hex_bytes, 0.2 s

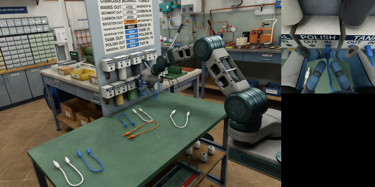R -32 387 1208, -55 65 53, 82 54 19, 21, tips 0 -20 158, 19 0 158, 0 20 157, -20 0 157. Base. Camera 538, -3 34 94, 100 8 0

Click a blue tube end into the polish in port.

7FC8058027B47DC806DED800800800800800800800800800800800800800800800
